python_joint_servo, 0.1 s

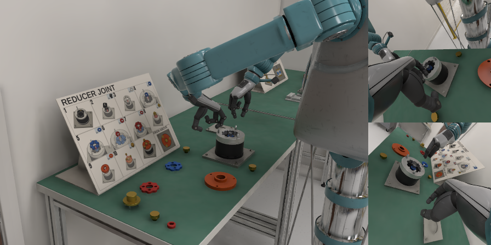R joints 92 14 -145 71 7 19 84, 491 -80 104, 0 0 -100, 25 97 0, 10, tips 16 29 124, 15 65 126, 7 43 74. L joints 58 35 -77 74 103 -65 -80, 436 148 113, 0 0 -100, 27 96 0, 33, tips 16 -13 109, 15 -80 110, 6 -43 74. Torso joints 469. Base. Camera -364 1022 589, 68 -64 -36, -68 -73 3
right.servo_j([1.609, 0.242, -2.538, 1.239, 0.130, 0.330, 1.465])
right.gripper.move(0.010)
right.move_thumb(0.016, 0.029, 0.124)
right.move_index(0.015, 0.065, 0.126)
right.move_middle(0.007, 0.043, 0.074)
left.servo_j([1.011, 0.613, -1.341, 1.285, 1.805, -1.131, -1.403])
left.gripper.move(0.033)
left.move_thumb(0.016, -0.013, 0.109)
left.move_index(0.015, -0.080, 0.110)
left.move_middle(0.006, -0.043, 0.074)
torso.move(0.469)
base.move(0.000, 0.000, 0.000)

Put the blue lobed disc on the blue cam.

right.gripper.move(0.011)
right.move_thumb(0.016, 0.028, 0.124)
right.move_index(0.015, 0.065, 0.125)
left.servo_j([0.974, 0.682, -1.318, 1.334, 1.789, -1.040, -1.298])
left.move_thumb(0.015, -0.014, 0.108)
left.move_index(0.016, -0.079, 0.109)
